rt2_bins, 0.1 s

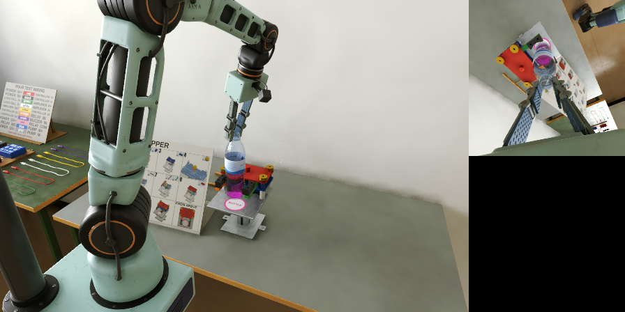R 464 -34 391, 11 27 -96, -94 34 -1, 25. Base. Camera -295 -366 743, 81 35 -46, 40 -92 0

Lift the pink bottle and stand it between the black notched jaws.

0 127 128 126 128 128 128 219 128 128 128
